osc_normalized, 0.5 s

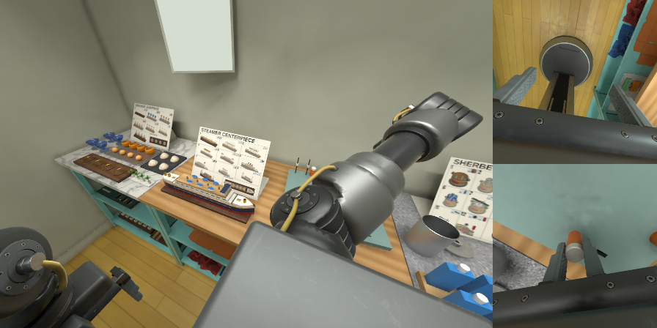R -168 -796 78, -1 0 -100, 81 -59 0, 23. L 316 -21 269, 0 0 -100, 0 -100 0, 110. Base. Head -63 35. Camera 89 -80 631, 37 -72 -58, -89 -45 0

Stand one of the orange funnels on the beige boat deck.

[0.631, 0.295, 0.169, -0.003, -0.005, -0.022, 0.75, 0.000, 0.000, 0.000, 0.000, 0.000, 0.000, -1.00, 0.000, 0.000, 0.000, 0.000, 0.000]
